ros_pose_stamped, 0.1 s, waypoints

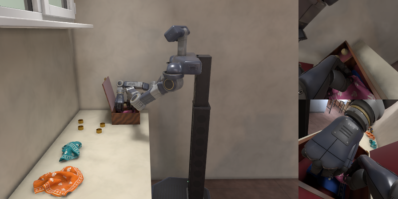R 527 -259 865, 0 1 -100, -14 99 1, 0, tips 17 36 123, 21 49 125, 4 43 124, -13 47 122, -28 49 110. L 431 -287 865, 0 -1 -100, -15 99 -1, 0, tips 15 -34 123, 21 -47 124, 5 -45 124, -13 -47 122, -28 -50 109. Base. Camera 63 1578 1542, 12 -95 -29, -99 -12 0
right_pose: {position: {x: 0.5274, y: -0.2591, z: 0.8654}, orientation: {x: -0.071, y: 0.997, z: 0.006, w: 0.000}}
right_gripper: {position: 0.0000}
right_thumb: {thumb_x: 0.0170, thumb_y: 0.0363, thumb_z: 0.1232}
right_index: {index_x: 0.0213, index_y: 0.0485, index_z: 0.1251}
right_middle: {middle_x: 0.0041, middle_y: 0.0435, middle_z: 0.1239}
right_ring: {ring_x: -0.0126, ring_y: 0.0475, ring_z: 0.1220}
right_little: {little_x: -0.0280, little_y: 0.0494, little_z: 0.1096}
left_pose: {position: {x: 0.4308, y: -0.2872, z: 0.8648}, orientation: {x: -0.074, y: 0.997, z: -0.005, w: 0.001}}
left_gripper: {position: 0.0000}
left_thumb: {thumb_x: 0.0154, thumb_y: -0.0335, thumb_z: 0.1230}
left_index: {index_x: 0.0208, index_y: -0.0466, index_z: 0.1244}
left_middle: {middle_x: 0.0047, middle_y: -0.0451, middle_z: 0.1245}
left_ring: {ring_x: -0.0125, ring_y: -0.0471, ring_z: 0.1219}
left_little: {little_x: -0.0279, little_y: -0.0496, little_z: 0.1087}
base: {forward: 0.0000, left: 0.0000, turn_left: 0.000}

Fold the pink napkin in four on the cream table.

right_pose: {position: {x: 0.5274, y: -0.2575, z: 0.8664}, orientation: {x: -0.071, y: 0.997, z: 0.005, w: 0.000}}
right_thumb: {thumb_x: 0.0200, thumb_y: 0.0715, thumb_z: 0.1045}
right_index: {index_x: 0.0181, index_y: 0.0259, index_z: 0.1132}
right_middle: {middle_x: 0.0054, middle_y: 0.0356, middle_z: 0.1190}
right_ring: {ring_x: -0.0126, ring_y: 0.0474, ring_z: 0.1221}
right_little: {little_x: -0.0278, little_y: 0.0502, little_z: 0.1096}
left_pose: {position: {x: 0.4308, y: -0.2865, z: 0.8656}, orientation: {x: -0.077, y: 0.997, z: -0.004, w: 0.001}}
left_gripper: {position: 0.0005}
left_thumb: {thumb_x: 0.0198, thumb_y: -0.0678, thumb_z: 0.1060}
left_index: {index_x: 0.0181, index_y: -0.0261, index_z: 0.1136}
left_middle: {middle_x: 0.0050, middle_y: -0.0360, middle_z: 0.1190}
left_little: {little_x: -0.0278, little_y: -0.0494, little_z: 0.1087}
base: {forward: -0.0002, left: 0.0002, turn_left: 0.000}
